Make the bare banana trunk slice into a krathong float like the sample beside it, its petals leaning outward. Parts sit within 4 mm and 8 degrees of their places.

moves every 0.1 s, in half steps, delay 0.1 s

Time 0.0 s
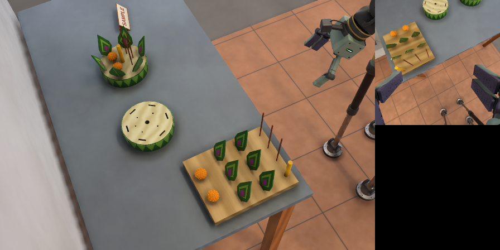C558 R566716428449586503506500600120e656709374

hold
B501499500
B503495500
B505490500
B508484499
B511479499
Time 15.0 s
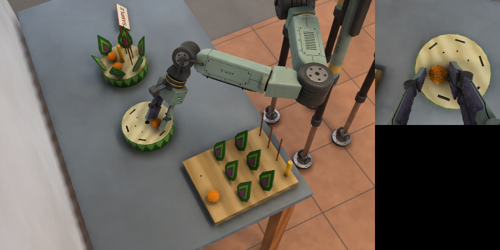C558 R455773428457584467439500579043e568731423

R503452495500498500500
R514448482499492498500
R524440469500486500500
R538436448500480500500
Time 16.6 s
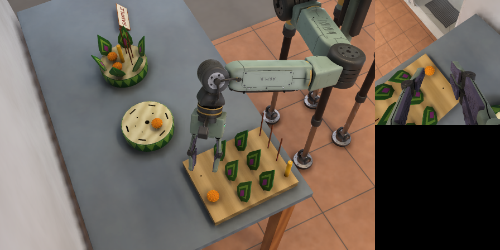C558 R493749373489584447402500520049e585716427

R519544470499484498500
R509538485
R502532496
R500520500
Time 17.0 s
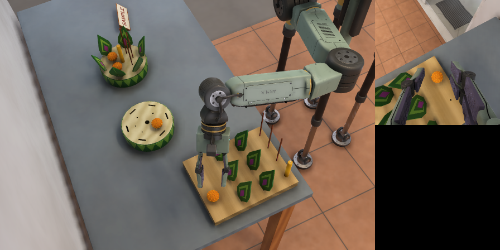C558 R497757367495584445401500510049e586720426

hold
hold
hold
R500514500
R500532500
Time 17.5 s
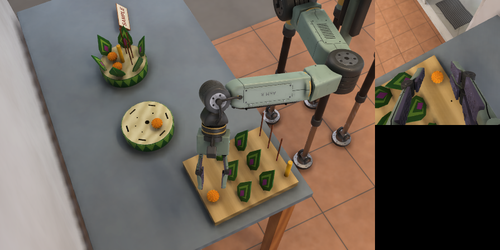C558 R497759367495583445401501511049e586721426

R502552499
R502562499
R501566502
R498556501
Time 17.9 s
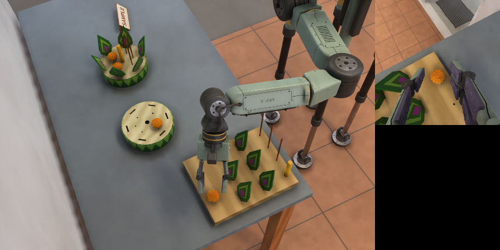C558 R497769367495584445401501511049e587726426

R500546500
R500528500
R501514502
hold
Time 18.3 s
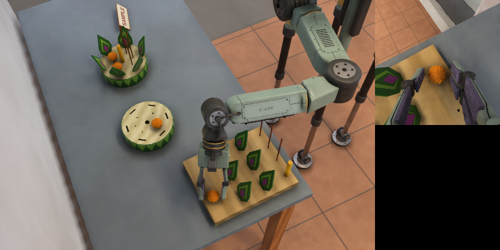C558 R497779367495584445401501511049e587730425

R502500499
R500500500500500500482
hold
R500500500
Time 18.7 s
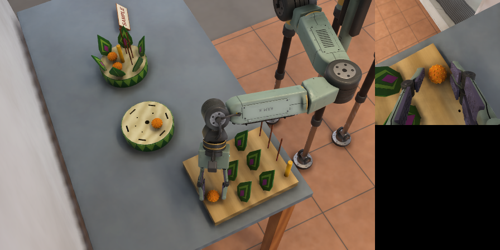C558 R497779367495583445401500511048e587731425

hold
hold
hold
hold
R500500500500500500497
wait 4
R500484500
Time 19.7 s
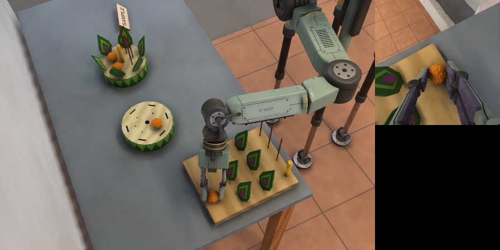C558 R497779367495583445401500511033e587731425

R500468500
R500460500
R498462501
R493458511
